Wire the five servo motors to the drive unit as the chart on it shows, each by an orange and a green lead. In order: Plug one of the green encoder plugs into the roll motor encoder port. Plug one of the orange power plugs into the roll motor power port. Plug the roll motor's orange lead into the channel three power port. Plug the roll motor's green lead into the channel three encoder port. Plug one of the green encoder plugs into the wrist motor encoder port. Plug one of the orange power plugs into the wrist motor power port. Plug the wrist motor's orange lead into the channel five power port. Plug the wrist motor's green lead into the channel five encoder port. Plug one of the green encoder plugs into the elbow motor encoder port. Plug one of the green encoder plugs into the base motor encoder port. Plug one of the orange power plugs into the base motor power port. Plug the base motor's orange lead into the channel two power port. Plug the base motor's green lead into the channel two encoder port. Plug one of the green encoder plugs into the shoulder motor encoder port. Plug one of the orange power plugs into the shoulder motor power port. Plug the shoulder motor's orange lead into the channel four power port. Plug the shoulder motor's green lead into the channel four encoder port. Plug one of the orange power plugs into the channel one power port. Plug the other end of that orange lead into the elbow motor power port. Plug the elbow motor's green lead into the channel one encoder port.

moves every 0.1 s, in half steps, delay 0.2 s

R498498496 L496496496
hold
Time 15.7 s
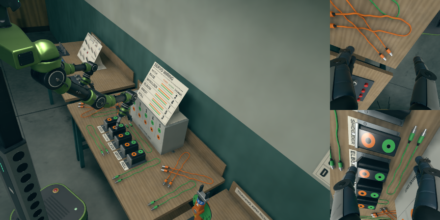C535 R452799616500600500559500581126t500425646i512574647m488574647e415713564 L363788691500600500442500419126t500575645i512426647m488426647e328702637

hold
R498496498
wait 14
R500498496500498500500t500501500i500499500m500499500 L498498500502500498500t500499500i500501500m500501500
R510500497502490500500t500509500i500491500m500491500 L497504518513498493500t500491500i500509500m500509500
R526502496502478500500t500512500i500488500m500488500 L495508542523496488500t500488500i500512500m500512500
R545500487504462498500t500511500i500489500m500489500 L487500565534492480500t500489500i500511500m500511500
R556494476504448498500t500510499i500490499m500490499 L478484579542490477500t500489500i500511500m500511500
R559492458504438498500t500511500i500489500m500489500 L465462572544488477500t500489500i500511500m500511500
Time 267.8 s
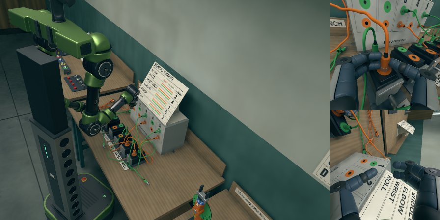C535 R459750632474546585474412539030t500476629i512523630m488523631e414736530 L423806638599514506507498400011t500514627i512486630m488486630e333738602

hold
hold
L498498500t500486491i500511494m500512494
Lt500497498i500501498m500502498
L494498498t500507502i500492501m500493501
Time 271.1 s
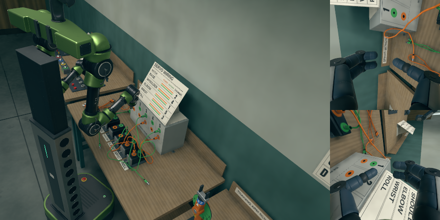C535 R459750632474546585474412539030t500476629i512523630m488523631e414736530 L409750676585544529461589477030t500524630i512477630m488477631e328736593

L498500498500500500500
hold
hold
hold
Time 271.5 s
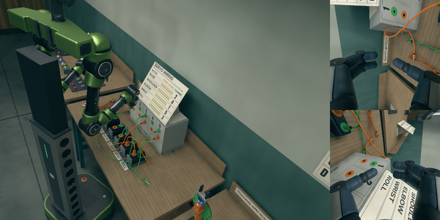C535 R459750632474546585474412539030t500476629i512523630m488523631e414736530 L409750676585544530461589478030t500524630i512477630m488477631e328736593

hold
B503505500
B510515500
B519527501
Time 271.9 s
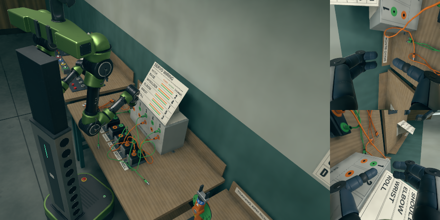C535 R459750632474545585474412539030t500476629i512523630m488523631e414736530 L409750676585544530461589478030t500524630i512477630m488477631e328736593

B526537501
B530544501
B532547501
B532546501
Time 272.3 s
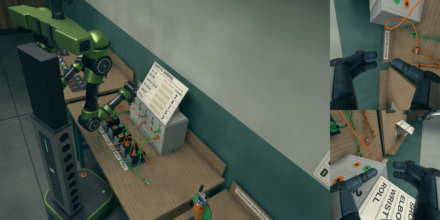C535 R453750646474545585474412539030t500476629i512523630m488523631e410736542 L404749690584544530461589478030t500524630i512477630m488477631e324736605

B528542501
B522533501
B515522501
B507510500
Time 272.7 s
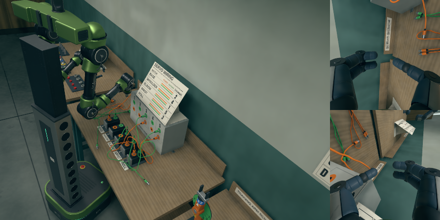C535 R445751671473546585474412540030t500476629i512523630m488523631e402736565 L395750715584544530461589477030t500524630i512477630m488477631e315736628

hold
hold
L502498496
hold
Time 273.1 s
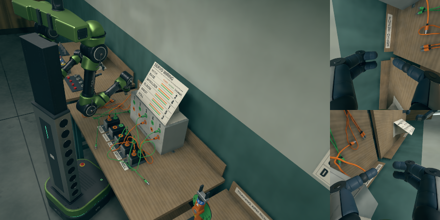C535 R443750674473546585474412539030t500476629i512523630m488523631e399736572 L394750718584544530461589478030t500524630i512477630m488477631e312736634

hold
hold
hold
hold
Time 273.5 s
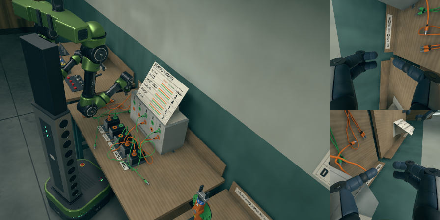C535 R443750674473546585474412539030t500476629i512523630m488523631e399736572 L394750718584544530461589478030t500524630i512477630m488477631e313736634

hold
hold
hold
hold
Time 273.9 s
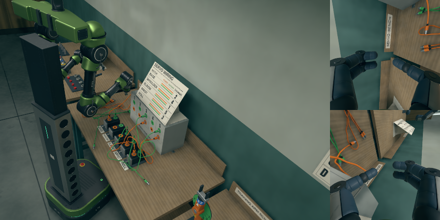C535 R443750674473546585474412539030t500476629i512523630m488523631e399736572 L394750718584544530461589478030t500524630i512477630m488477631e313736634

hold
hold
hold
hold
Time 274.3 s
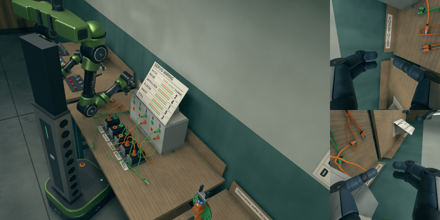C535 R443750674473546585474412539030t500476629i512523630m488523631e399736572 L394750719584544530461589478030t500524630i512477630m488477631e313736634

hold
hold
R489512509499490492500t500501500i500499500m500499500
R480526523497478482500t500502499
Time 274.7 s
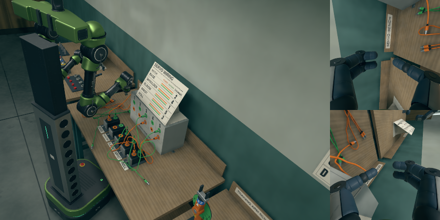C535 R443750674473546585474412539030t500476629i512523630m488523631e399736572 L394750718584544530461589478030t500524630i512477630m488477631e313736634

R467544538494462471500t500501500i500499500
R458558547493452463500
R450566553491444457500
R448570554491442453500
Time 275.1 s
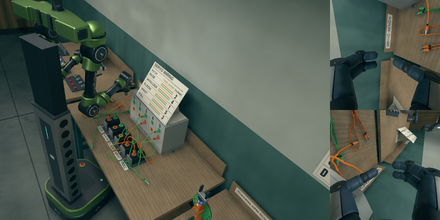C535 R440756678467551579458416536028t500477629i512522630m488522631e402736573 L394750718584544530461589478030t500524630i512477630m488477631e313736634

R450570553492440451500
R456570549492440451500
R468568548492440451500
R478568549492438451500
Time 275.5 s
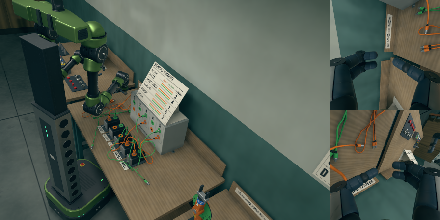C535 R431768687457565563427434519028t500477629i512522630m488522631e408737577 L394750719584544530461589478030t500524630i512477630m488477631e313736634

R488568549490438451500
R494568550489438453500
R500568548489440453500
R502568548489438453500
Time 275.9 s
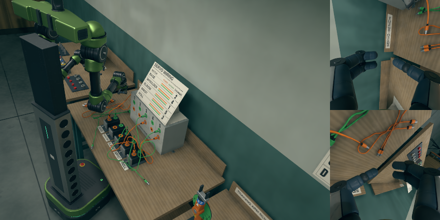C535 R427781696459581542409459491028t500477629i512522630m488522631e412738586 L394750719584544530461589478030t500524630i512477630m488477631e313736634

R503568546487438453500
R503570544487440453500
R503578538489448459500
R504588532493456465500
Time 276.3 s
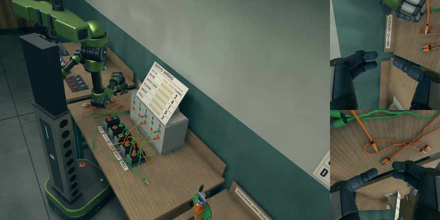C535 R428794704471593522411482459028t500477629i512522630m488522631e414737597 L394750719584544530461589478030t500524630i512477630m488477631e313736634

R503598518496472478500
R499602508
R500596500
R500580496
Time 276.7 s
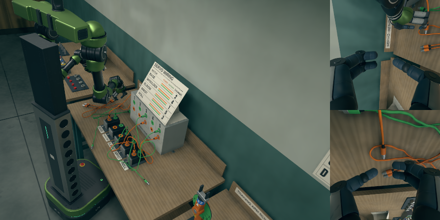C535 R429809709485598512421495439028t500477629i512522630m488522631e414735607 L394750719584544530461589478030t500524630i512477630m488477631e313736634

R500552496
hold
hold
hold
